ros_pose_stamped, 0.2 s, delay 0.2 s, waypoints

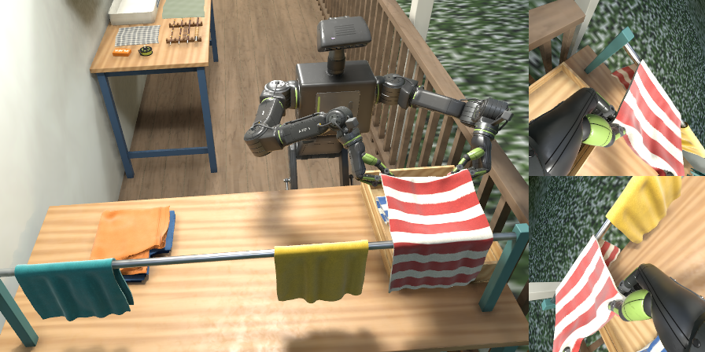R 599 58 1197, 32 89 -33, 61 -45 -64, 0, tips 15 40 125, 22 51 126, 2 46 125, -12 46 121, -28 49 109. L 599 260 1193, 31 -89 -33, -60 -45 66, 0, tips 15 -38 125, 22 -48 125, 3 -47 125, -12 -47 122, -28 -49 109. Base. Camera 1601 -330 2119, -75 2 -66, 6 100 -3
right_pose: {position: {x: 0.5989, y: 0.0577, z: 1.1972}, orientation: {x: -0.791, y: -0.193, z: -0.319, w: 0.485}}
right_gripper: {position: 0.0000}
right_thumb: {thumb_x: 0.0151, thumb_y: 0.0397, thumb_z: 0.1248}
right_index: {index_x: 0.0216, index_y: 0.0510, index_z: 0.1259}
right_middle: {middle_x: 0.0025, middle_y: 0.0462, middle_z: 0.1248}
right_ring: {ring_x: -0.0121, ring_y: 0.0463, ring_z: 0.1213}
right_little: {little_x: -0.0279, little_y: 0.0487, little_z: 0.1092}
left_pose: {position: {x: 0.5987, y: 0.2600, z: 1.1929}, orientation: {x: 0.793, y: -0.189, z: 0.312, w: 0.488}}
left_gripper: {position: 0.0000}
left_thumb: {thumb_x: 0.0146, thumb_y: -0.0380, thumb_z: 0.1247}
left_index: {index_x: 0.0218, index_y: -0.0484, index_z: 0.1251}
left_middle: {middle_x: 0.0033, middle_y: -0.0472, middle_z: 0.1255}
left_ring: {ring_x: -0.0125, ring_y: -0.0472, ring_z: 0.1216}
left_little: {little_x: -0.0280, little_y: -0.0489, little_z: 0.1091}
base: {forward: 0.0000, left: 0.0000, turn_left: 0.000}

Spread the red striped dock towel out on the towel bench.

right_pose: {position: {x: 0.5789, y: 0.0589, z: 1.2572}, orientation: {x: -0.791, y: -0.193, z: -0.318, w: 0.486}}
right_thumb: {thumb_x: 0.0205, thumb_y: 0.0800, thumb_z: 0.1020}
right_index: {index_x: 0.0186, index_y: 0.0275, index_z: 0.1140}
right_middle: {middle_x: 0.0052, middle_y: 0.0373, middle_z: 0.1187}
right_ring: {ring_x: -0.0121, ring_y: 0.0465, ring_z: 0.1213}
right_little: {little_x: -0.0278, little_y: 0.0486, little_z: 0.1092}
left_pose: {position: {x: 0.5788, y: 0.2612, z: 1.2529}, orientation: {x: 0.792, y: -0.191, z: 0.312, w: 0.489}}
left_thumb: {thumb_x: 0.0208, thumb_y: -0.0779, thumb_z: 0.1028}
left_index: {index_x: 0.0178, index_y: -0.0259, index_z: 0.1136}
left_middle: {middle_x: 0.0057, middle_y: -0.0357, middle_z: 0.1187}
left_ring: {ring_x: -0.0125, ring_y: -0.0479, ring_z: 0.1216}
left_little: {little_x: -0.0278, little_y: -0.0501, little_z: 0.1090}
base: {forward: 0.0001, left: 0.0000, turn_left: -0.001}
